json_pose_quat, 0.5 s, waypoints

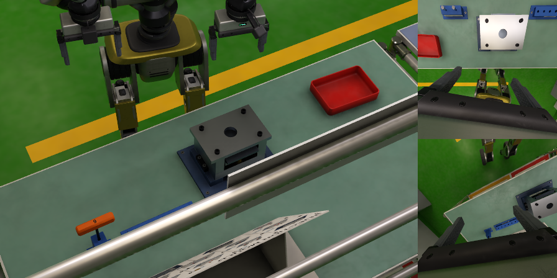R 350 -202 1276, 0 0 -100, 0 100 0, 110. L 378 144 1238, 0 0 -100, 0 -100 0, 110. Base. Camera 1454 -227 2374, -58 16 -80, 25 97 2
{"right": {"position": [0.350, -0.202, 1.276], "rotation": [0.001, 0.000, -1.000, -0.001], "gripper": 0.110}, "left": {"position": [0.378, 0.144, 1.238], "rotation": [0.001, 1.000, 0.001, 0.000], "gripper": 0.110}, "base": [0.000, 0.000, 0.000]}

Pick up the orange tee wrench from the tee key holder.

{"right": {"position": [0.349, -0.203, 1.276], "rotation": [0.000, 0.000, -1.000, -0.001]}, "left": {"position": [0.378, 0.143, 1.238], "rotation": [0.000, 1.000, 0.001, 0.000]}, "base": [0.000, 0.000, 0.257]}
